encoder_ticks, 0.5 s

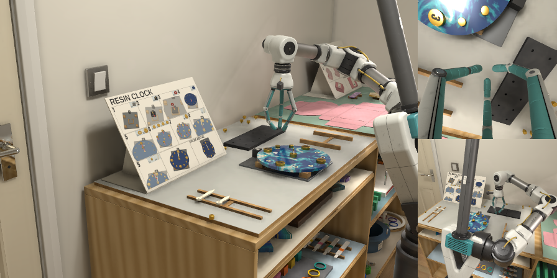R joints 131 30 -88 93 -71 101 -111, 560 -38 921, 1 0 -100, 100 -6 1, 24, tips 0 -19 200, 16 9 199, -16 9 200. Torso joints 122. Base. Camera -315 1467 1418, 60 -74 -30, -78 -63 0
3541,2389,1044,3111,1243,3196,783,24,0,-19,200,16,9,199,-16,9,200,122,0,0,2048

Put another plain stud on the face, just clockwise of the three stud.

3518,2425,1022,2928,1161,3210,580,25,0,-19,200,16,9,199,-16,9,200,121,0,0,2048
